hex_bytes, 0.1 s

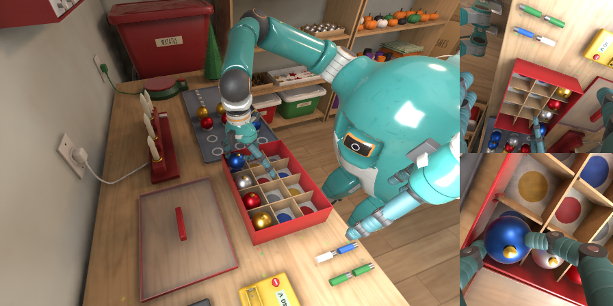R 26 450 437, 10 100 -3, 79 -9 -60, 93, tips 0 -61 146, 12 -3 136, -12 102 129. L 237 313 194, -16 97 21, -80 -1 -60, 126, tips 0 75 145, 12 -74 147, -12 -74 147. Base. Camera 534, -2 69 72, 100 4 0

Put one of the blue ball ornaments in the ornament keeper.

7FD7F88597F97F9801605800800800800800800800800800800800800800800800000800800800800800800800800800800800800
